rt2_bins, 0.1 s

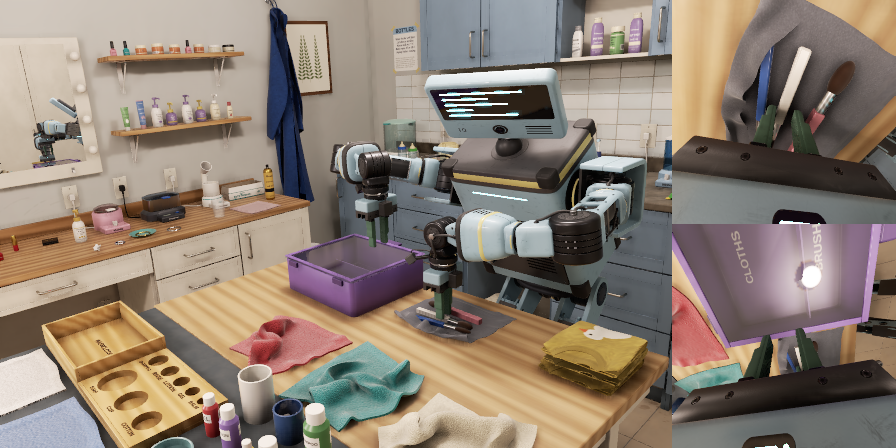R 463 -179 179, -1 -1 -100, -100 0 1, 33. L 443 26 26, 1 0 -100, -99 -15 -1, 23. Base. Camera 1397 817 619, -60 -75 -27, -77 64 -7

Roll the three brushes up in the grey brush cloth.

0 128 128 128 128 128 128 178 127 127 128 127 128 126 202 128 128 128
